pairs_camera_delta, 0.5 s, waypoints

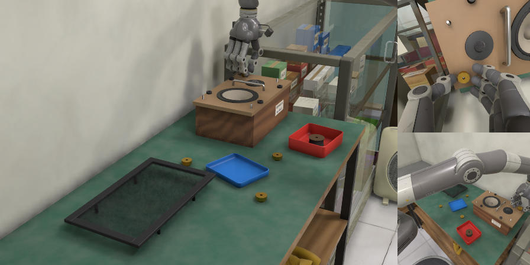R 163 -226 1785, -2 92 38, -73 25 -64, 33, tips 0 -29 176, 30 27 178, 0 27 178, -30 27 178. Base. Camera 683, -1 -91 -41

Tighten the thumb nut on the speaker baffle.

position x=+0 y=+6 z=+4 rotation rx=-0.2 ry=-16.1 rz=-7.3 grip=-1 thumb thumb_x=+0 thumb_y=+0 thumb_z=+0 index index_x=+0 index_y=+0 index_z=+0 middle middle_x=+0 middle_y=+0 middle_z=+0 ring ring_x=+0 ring_y=-1 ring_z=-1 | base forward=+0 left=+0 turn_left=+0.0
